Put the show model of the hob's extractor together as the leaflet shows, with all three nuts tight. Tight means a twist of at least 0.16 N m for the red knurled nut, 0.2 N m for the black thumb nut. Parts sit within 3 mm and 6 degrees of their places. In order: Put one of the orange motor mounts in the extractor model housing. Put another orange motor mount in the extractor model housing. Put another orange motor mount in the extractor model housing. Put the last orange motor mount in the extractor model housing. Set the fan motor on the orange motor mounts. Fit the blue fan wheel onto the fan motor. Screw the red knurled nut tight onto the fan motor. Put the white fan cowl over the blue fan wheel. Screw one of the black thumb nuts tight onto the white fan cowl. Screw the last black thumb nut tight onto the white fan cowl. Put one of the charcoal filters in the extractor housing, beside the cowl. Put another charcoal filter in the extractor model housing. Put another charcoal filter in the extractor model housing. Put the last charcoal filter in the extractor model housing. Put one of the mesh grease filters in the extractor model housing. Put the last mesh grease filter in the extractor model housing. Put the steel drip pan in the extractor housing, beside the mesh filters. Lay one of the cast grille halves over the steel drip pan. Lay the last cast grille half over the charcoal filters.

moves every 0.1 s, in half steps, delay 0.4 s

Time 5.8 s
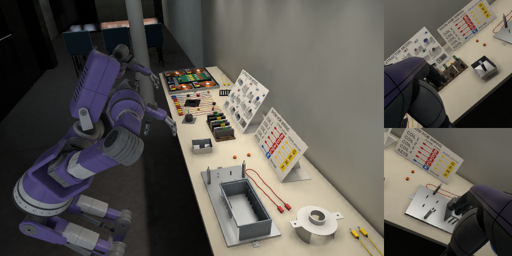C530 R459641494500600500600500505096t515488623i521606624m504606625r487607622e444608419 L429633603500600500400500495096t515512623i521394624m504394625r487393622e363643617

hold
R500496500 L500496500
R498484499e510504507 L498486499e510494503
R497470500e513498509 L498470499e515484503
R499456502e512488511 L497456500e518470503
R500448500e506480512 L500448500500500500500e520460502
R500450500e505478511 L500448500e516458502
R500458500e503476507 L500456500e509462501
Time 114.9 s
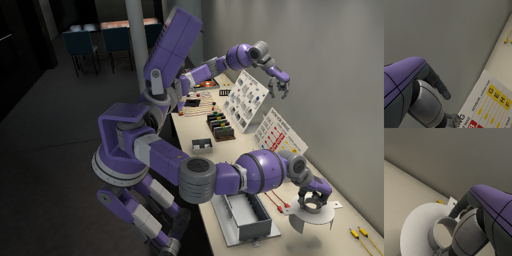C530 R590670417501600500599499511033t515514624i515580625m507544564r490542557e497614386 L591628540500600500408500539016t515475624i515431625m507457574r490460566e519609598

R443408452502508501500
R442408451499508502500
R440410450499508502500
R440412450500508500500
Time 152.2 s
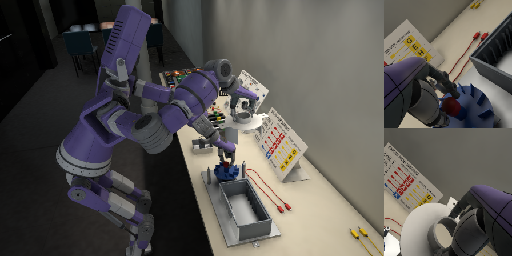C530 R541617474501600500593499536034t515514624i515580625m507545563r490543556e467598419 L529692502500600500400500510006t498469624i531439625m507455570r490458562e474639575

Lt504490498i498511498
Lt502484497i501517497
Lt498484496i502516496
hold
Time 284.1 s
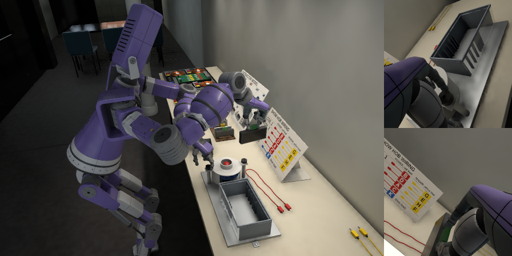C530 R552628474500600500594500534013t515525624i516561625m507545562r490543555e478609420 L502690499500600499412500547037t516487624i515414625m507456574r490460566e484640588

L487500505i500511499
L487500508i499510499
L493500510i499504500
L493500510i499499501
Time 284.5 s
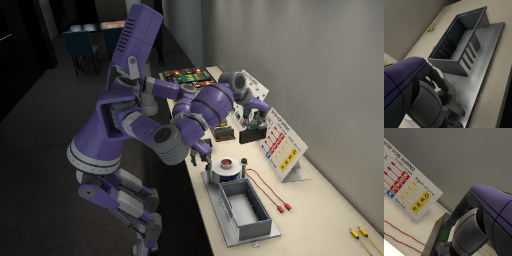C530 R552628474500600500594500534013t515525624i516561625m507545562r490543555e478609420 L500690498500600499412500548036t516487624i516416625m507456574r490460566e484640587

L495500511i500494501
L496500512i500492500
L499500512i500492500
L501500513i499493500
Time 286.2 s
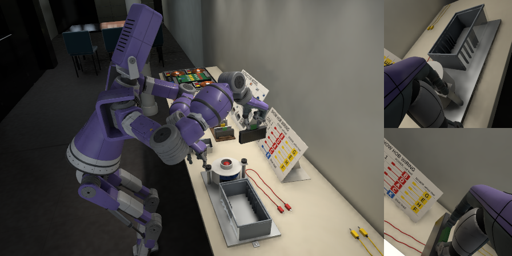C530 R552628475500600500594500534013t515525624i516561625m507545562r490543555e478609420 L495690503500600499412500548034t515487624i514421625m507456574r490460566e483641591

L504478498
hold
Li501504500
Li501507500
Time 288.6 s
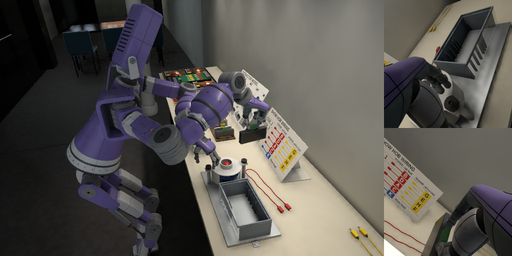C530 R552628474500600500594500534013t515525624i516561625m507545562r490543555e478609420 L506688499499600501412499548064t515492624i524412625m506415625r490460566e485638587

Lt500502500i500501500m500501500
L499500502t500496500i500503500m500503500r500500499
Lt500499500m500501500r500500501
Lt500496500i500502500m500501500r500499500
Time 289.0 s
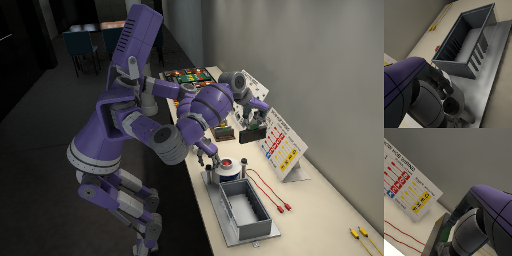C530 R552628474500600500594500534013t515525624i516561625m507545562r490543555e478610420 L507691498500600501412500548042t515482624i524425625m506426625r490460566e485639586

Lt500499500i500501500m500499500r500500501
Li500499500
Li500499500
hold
hold
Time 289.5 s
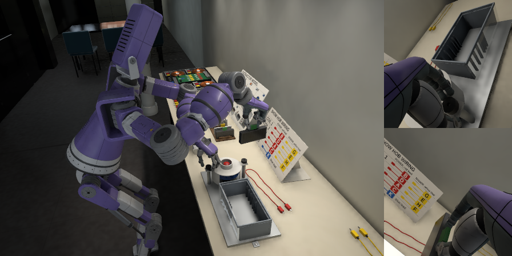C530 R552628474500600500594500534013t515525624i516561625m507545562r490543555e478610420 L507691498500600500412500548036t515479624i523428625m506428625r490460566e485639586

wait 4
Rt500512498
hold
hold
Lt500495500i500505500m500505500
hold
Lt500495500i500505500m500505500
Lt500496500i500505500m500505500
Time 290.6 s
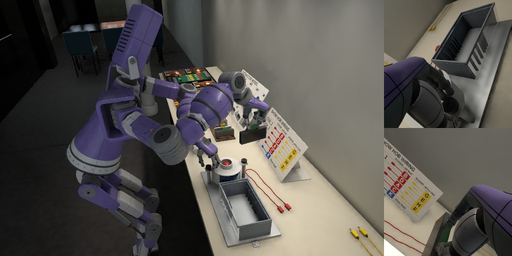C530 R552628474500600500594500534013t515525624i516561625m507545562r490543555e478610420 L507691498500600500412500548037t515479624i524427625m506427625r490460566e485639586

Lt500496500i500505500m500505500
Lt500496500i500501500m500500499
Lt500496500m500499500
Lt501492498i499506499m500505499r500500499
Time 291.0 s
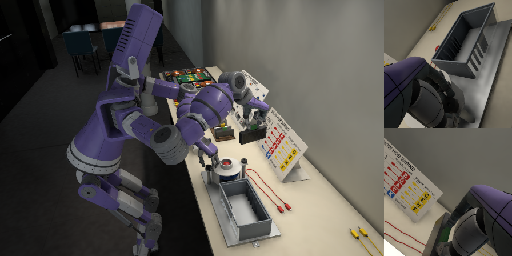C530 R552628474500600500594500534013t514525624i516561625m507545562r490543555e478610420 L507691498500600500412500548025t515473624i524433626m506433625r490460566e485639586

Lt502483494i499512496m500512496r500500497
Lt503474489i498517494m499516493
L500500500500506500500m499515494r500500497
L500498500500518500500t503474490r500500497
L500498500500528500500i497515495r500500497
L500498500500530500500t502474490r500500497
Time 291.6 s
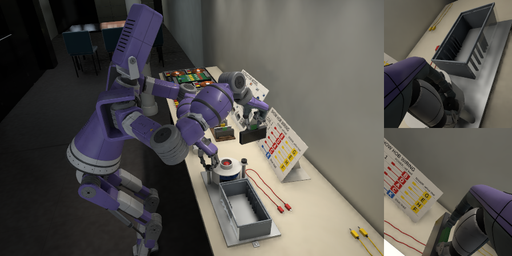C530 R552628474500600500594500534013t514525624i516561625m507545562r490543555e478610420 L507691498500600500412500548019t515469624i524436625m507435625r490460564e485639586

L497498500500532500500
Rt502512497i501490497 L497500500500532500500t500474490m500512495r500499497
L498500499499530502500e501482516
L498498499499522502500
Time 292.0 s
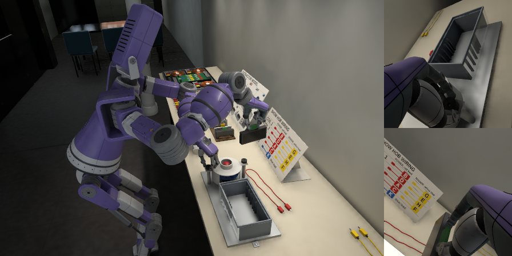C530 R552628475500600500594500534013t514525624i516561625m507545562r490543555e478610420 L508691498500600501419500559018t517469624i524436625m506437625r490460561e485638588

L498498499498514499500t499474490r500499498
L498500499498512499500
L497498500500512500500
L498498499500512500500r500499500
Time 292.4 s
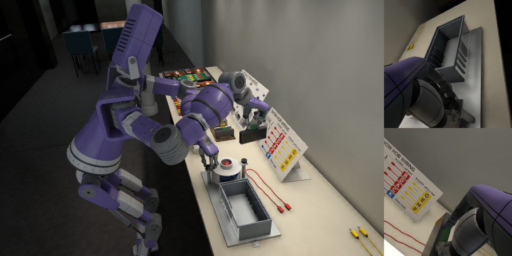C530 R552628475500600500594500534013t515525624i515561626m507545562r490543555e478609420 L508691498500600501433499574018t517469624i523436625m506437625r490459558e485636591

L498500499500510500500
L498498499500510500500
L498498499500512500500
L498498499500512500500t498474490
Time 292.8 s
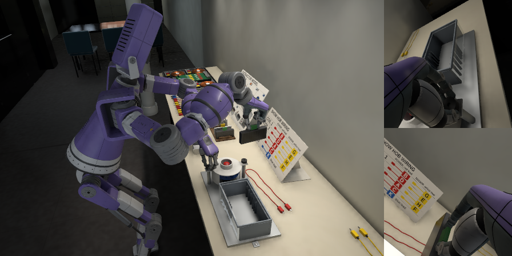C530 R552628475500600500594500534013t515525624i515561626m507545562r490543555e478609420 L508691498500600500439500580018t517469624i523436625m506437625r490458556e485634593

L497498500499512502500
L500500500500498500500
hold
Lt497474490
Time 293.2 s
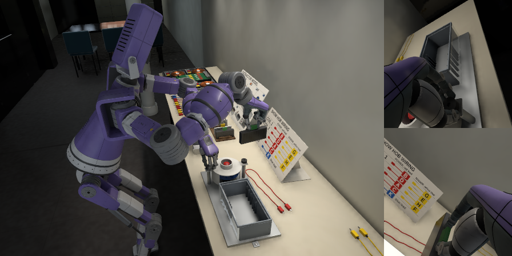C530 R552628475500600500594500534013t515525624i515561626m507545562r490543555e478609420 L508691498501600500446500584018t517469624i523436625m506437625r490457556e485633593

hold
hold
L500500500500510500500
L500500500500520500500
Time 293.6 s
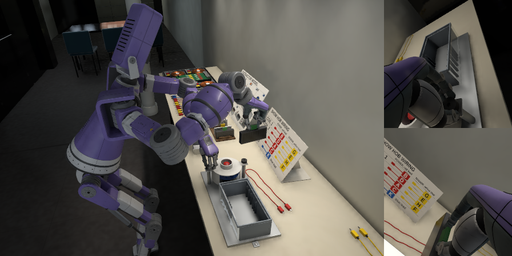C530 R552628474500600500594500534013t515525624i515561626m507545562r490543555e478609420 L508691498500600500445500584018t516469624i523436625m506437625r490457556e485633593

L500500500500524500500
L500498500500524500500
L500500500500524500500
L500500500500524500500t496474489
L500498500500518500500
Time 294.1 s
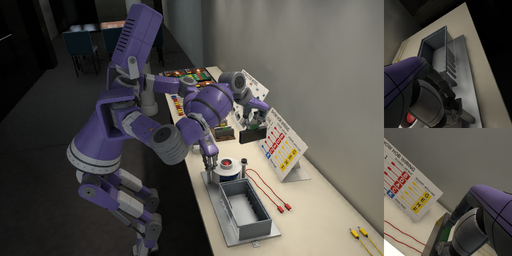C530 R552628475500600500594500534013t515525624i515561626m507545562r490543555e478609420 L508691498501600500452500588018t516469624i523436625m506437625r490457556e485632593

hold
hold
hold
Lt497486496i499508498m500506498
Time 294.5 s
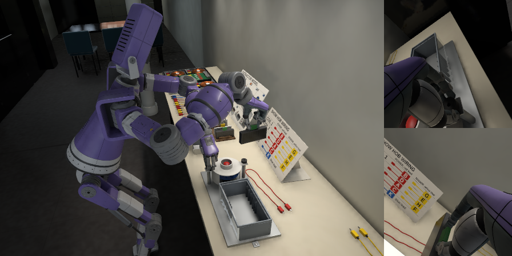C530 R552628474500600500594500534013t515525624i515561626m507545562r490543555e478609420 L508691498501600500467500594018t517469624i523436625m506437625r490457556e485631594

Lt500500501i500501500m500501500
Lt500501500i500499500m500499500
Lt499501500i500498500m500498500
Lt499501499m500498499
Lt499502500i500498500m500497500
Lt499507500i500494500m500492500r500501504
Lt499506500m501493500r500501505
Lt499504500m501496500r500501505
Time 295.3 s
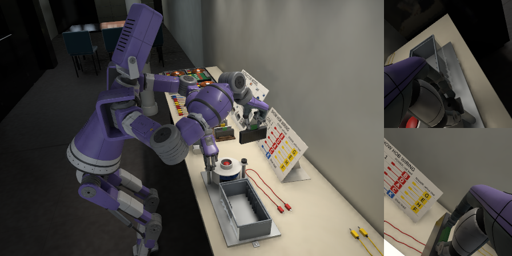C530 R552628474500600500594500534013t515525624i515561626m507545562r490543555e478609420 L508691498501600500469500595023t517472625i523434626m505435625r490457556e486630594

Lr500501505
Rt500511497i502489497 Lr500501505
Lt499500500
hold
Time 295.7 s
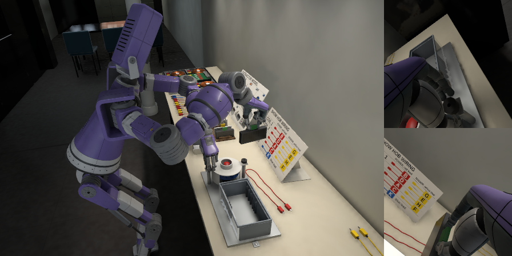C530 R552628474500600500594500534013t515525624i515561626m507545562r490543555e478609420 L508691498501600500469500595035t516478624i523428626m506427625r490458560e486630594

hold
L500488500t500501500
L500474500
L500458500e505470503
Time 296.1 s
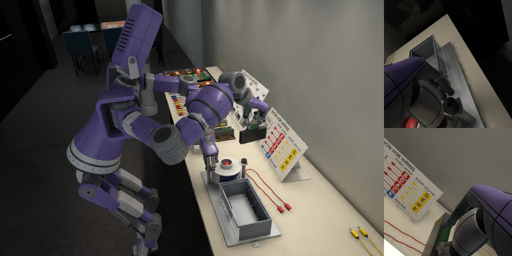C530 R552628474500600500594500534013t515526624i516562626m507545562r490543555e478609420 L508691498501600500469500595036t515479624i523428626m506427625r490460566e486630594

L500454500
L500458500
L498472499
L500486500
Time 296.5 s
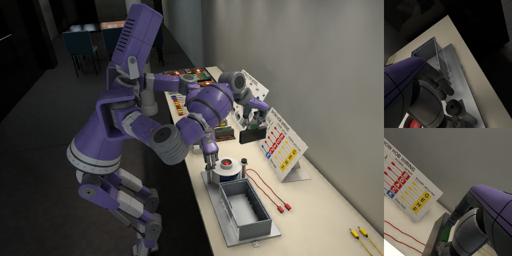C530 R552628474500600500594500534013t514526624i516562626m507545562r490543555e478609420 L508687498501600500469500595037t515479624i523428626m506427625r490459566e486629594

hold
hold
L500500500
hold
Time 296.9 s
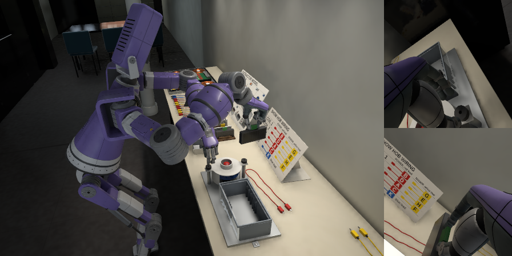C530 R552628474500600500594500534013t514526624i516562626m507545562r490543555e478609420 L508680498501600500469500595037t515479624i523428626m506427625r490459566e487624594

Lt500503501i500495501m500504498
Lt500513502i498484502m499517487
Lt500524501i496474500m499525471
Lt500527498i493474497m500523457
Lt500519497i494484496
Lm501503484
Rt502511497 Lm500501494
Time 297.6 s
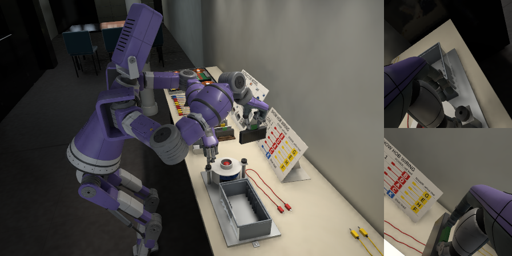C530 R552628474500600500594500534013t514526624i516562626m507545562r490543555e478609420 L508680498500600500469500595042t515484626i523420627m506435621r490459566e487623594

Lm500499496
L500500503t500494501i499503501
L502500518500494500500t500488501i499508501
L504500540500488500500t500485501i500512502
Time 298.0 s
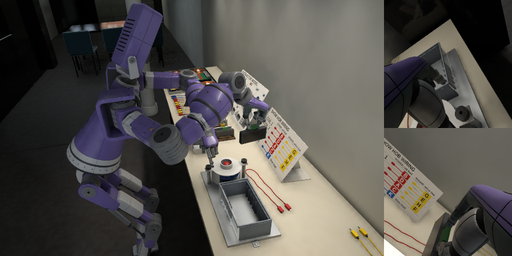C530 R552628474500600500594500534013t514526624i516562626m507545562r490543555e478609420 L508680498501600500469500595070t515511623i516395624m506457578r490459566e487623594

L506502568500480500500t500488500i500512500
L508502592500474500500t500488500i500512500e472496581
L507502603500472500500t500487500i500511500e463494587
L510502607500472500500t500487500i500512500e456496586
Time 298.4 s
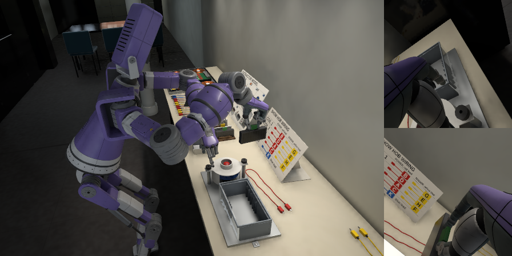C530 R552628474500600500594500534013t515526624i516562626m507545562r490543555e478609420 L508680500501600500467500595063t515505624i515399625m506456575r490459566e486623596

L511502609500470500500t500496500i500511500e450498585
L510504607502470501500t500498500i500505500e447500578
L510502610502468501500t500498500i500504500e442496574
L510502610502468501500e439496569
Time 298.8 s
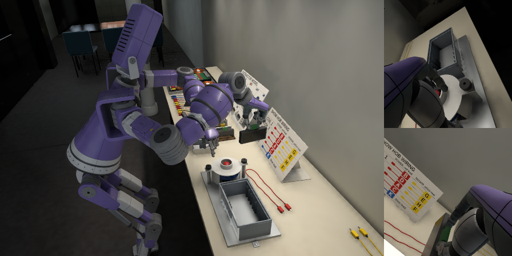C530 R552628475500600500594500534013t515526624i516562626m507545562r490543555e478609420 L509680516501600500452500588038t515489625i515415625m506456574r490459566e481623610

L510504610500468500500t500497499i500505499m500500499e435492567
L510504607500470500500t501489498i501512498m500500497r500500498
L510502610500470500500t500499500i500499500m500501500r500501500
L511500609500470500500t500503501m500500501r500500501
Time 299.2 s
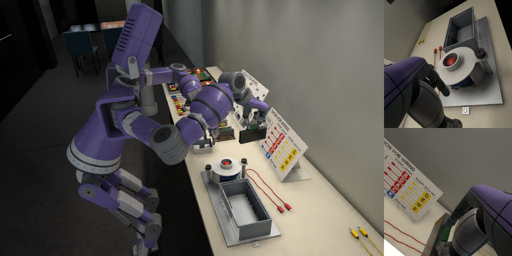C530 R552628474500600500594500534013t515526624i516562626m507545562r490543555e478609420 L512680538501600500435500576027t515482625i515424626m506456574r490459566e470623627

L510502610502470501500i499494501
L510504607502470501500t500502500
L510504610500472500500e440488529
L511502609500472500500
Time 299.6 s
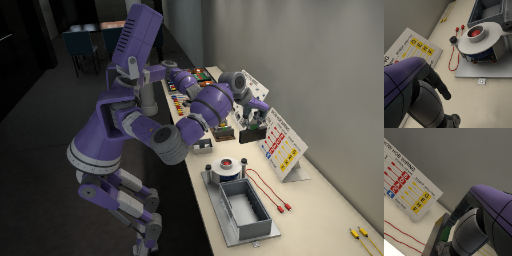C530 R552628474500600500594500534013t515526624i516562626m507545562r490543555e478609420 L514681561501600500420501560016t516475623i516432624m506457573r490460565e456622640

L510502610500472500500
L508504609500472500500
L510502607500472500500
L510502610502470501500
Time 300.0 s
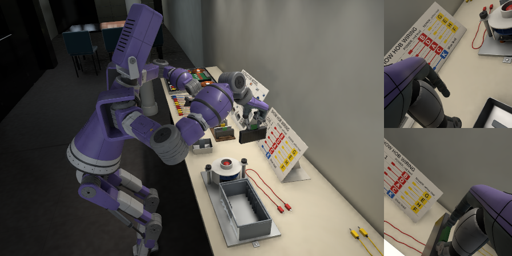C530 R552628474500600500594500534013t515526624i516562626m507545562r490543555e478609420 L516681583500600500409500542024t515480624i515426625m506456574r490460566e443621648

Rt501510498i501487496 L510502610502470501500
L511502609500472500500e473488508
L511502609500472500500
L510504607501472498500
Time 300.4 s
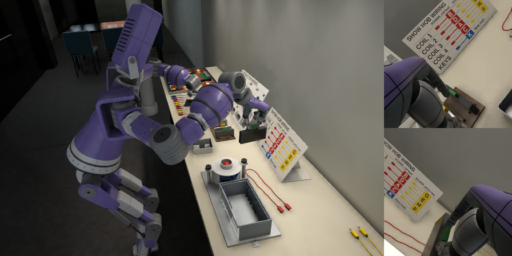C530 R552628474500600500594500534013t515526624i516562626m507545562r490543555e478609420 L518682605500600500403500523024t515480624i515426625m506456574r490460566e432619652

L508512596501472498500
L507522586500472500500
L506530553502478501500
L503532524502486501500
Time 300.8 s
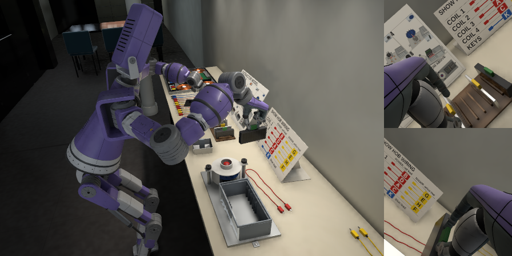C530 R552628474500600500594500534013t515525624i515561626m507545562r490543555e478609420 L520682628500600500400500502024t515480624i515426625m506456574r490460566e427618653

L499522504
L500508500501498498500
hold
hold
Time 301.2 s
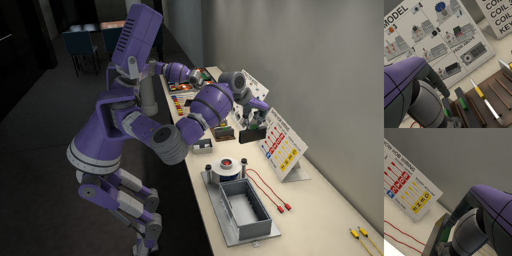C530 R552628475500600500594500534013t515525624i515561626m507545562r490543555e478609420 L522686645500600499401500484024t515480624i515426625m506456574r490460566e426619653

L511510495
L523522492
L530530489
L529534491
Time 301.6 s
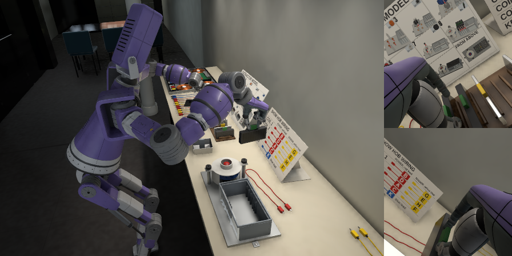C530 R552628474500600500594500534013t515525624i515561626m507545562r490543555e478609420 L522689645500600500402500481024t515480624i515426625m506456574r490460566e426620653

L518536496
L508536499500500500500
L502532501
L500526500
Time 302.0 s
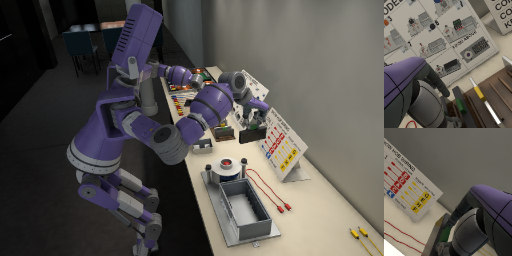C530 R552628474500600500594500534013t515525624i515561626m507545562r490543555e478609420 L526692644500600500402500481024t515480624i515426625m506456574r490460566e431622652

L500516500
hold
hold
Lt500497500i500503500
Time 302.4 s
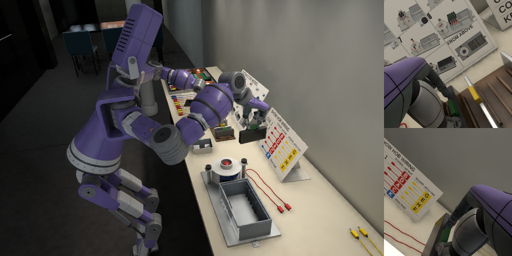C530 R552628475500600500594500534013t515525624i515561626m507545562r490543555e478609420 L528700643500600500402500481024t515480624i515426625m506456574r490460566e435625650

Lt500495500i500505500
Li500505500
Lt500496500i500506500
Lt500496500i500506500
Lt500501500i500506500
